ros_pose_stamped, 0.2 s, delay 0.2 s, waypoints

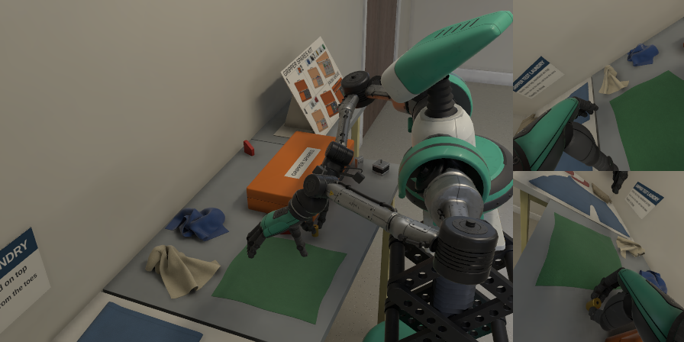R 368 9 838, -1 3 -100, 68 73 1, 12, tips 15 31 124, 23 58 126, 6 59 125, -11 43 56, -22 42 51. L 413 301 982, 0 0 -100, -100 2 0, 96, tips 15 12 123, 21 -106 124, 4 -106 125, -13 -107 122, -28 -104 102. Base. Camera 183 1346 1838, 21 -83 -51, -98 -21 -6
right_pose: {position: {x: 0.3677, y: 0.0091, z: 0.8378}, orientation: {x: -0.367, y: -0.930, z: -0.011, w: 0.008}}
right_gripper: {position: 0.0123}
right_thumb: {thumb_x: 0.0154, thumb_y: 0.0312, thumb_z: 0.1240}
right_index: {index_x: 0.0234, index_y: 0.0578, index_z: 0.1257}
right_middle: {middle_x: 0.0058, middle_y: 0.0590, middle_z: 0.1252}
right_ring: {ring_x: -0.0105, ring_y: 0.0432, ring_z: 0.0557}
right_little: {little_x: -0.0221, little_y: 0.0417, little_z: 0.0508}
left_pose: {position: {x: 0.4126, y: 0.3011, z: 0.9817}, orientation: {x: 0.701, y: -0.713, z: 0.001, w: 0.001}}
left_gripper: {position: 0.0960}
left_thumb: {thumb_x: 0.0151, thumb_y: 0.0120, thumb_z: 0.1231}
left_index: {index_x: 0.0211, index_y: -0.1057, index_z: 0.1242}
left_middle: {middle_x: 0.0040, middle_y: -0.1062, middle_z: 0.1253}
left_ring: {ring_x: -0.0125, ring_y: -0.1069, ring_z: 0.1216}
left_little: {little_x: -0.0281, little_y: -0.1044, little_z: 0.1022}
base: {forward: 0.0000, left: 0.0000, turn_left: 0.000}

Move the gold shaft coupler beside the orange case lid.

right_pose: {position: {x: 0.3680, y: 0.0091, z: 0.8353}, orientation: {x: -0.367, y: -0.930, z: -0.010, w: 0.008}}
right_gripper: {position: 0.0003}
right_thumb: {thumb_x: 0.0168, thumb_y: 0.0422, thumb_z: 0.1210}
right_index: {index_x: 0.0226, index_y: 0.0495, index_z: 0.1225}
right_middle: {middle_x: 0.0058, middle_y: 0.0559, middle_z: 0.1240}
right_ring: {ring_x: -0.0108, ring_y: 0.0435, ring_z: 0.0556}
right_little: {little_x: -0.0217, little_y: 0.0417, little_z: 0.0507}
left_pose: {position: {x: 0.4126, y: 0.3015, z: 0.9816}, orientation: {x: 0.701, y: -0.713, z: 0.001, w: 0.002}}
base: {forward: 0.0003, left: 0.0001, turn_left: 0.001}
